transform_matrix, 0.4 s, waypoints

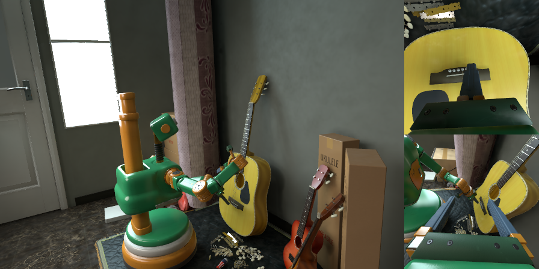R 321 -250 516, 26 86 -44, 96 -27 4, 80. L 463 -27 198, 57 -3 -82, 6 100 1, 0. Camera -372 -1288 957, 47 86 -19, 87 -49 -7
right matrix: 0.088 0.962 0.259 0.321 0.437 -0.271 0.857 -0.250 0.895 0.038 -0.445 0.516; gripper: 0.080
left matrix: -0.818 0.059 0.573 0.463 0.052 0.998 -0.030 -0.027 -0.573 0.005 -0.819 0.198; gripper: 0.000

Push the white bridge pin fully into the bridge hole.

right matrix: 0.087 0.962 0.260 0.321 0.438 -0.271 0.857 -0.250 0.895 0.039 -0.445 0.516
left matrix: -0.818 0.059 0.572 0.469 0.051 0.998 -0.029 -0.027 -0.573 0.005 -0.820 0.196
